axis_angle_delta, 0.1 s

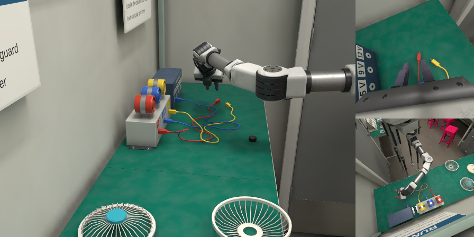R 678 -508 883, -28 -58 -77, -91 42 1, 30. Base. Camera 973 953 1365, -9 -92 -39, -99 10 0

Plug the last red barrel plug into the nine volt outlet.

position: -1.7 -0.6 -1.2; rotation: -0.01 0.00 -1.00 8.1
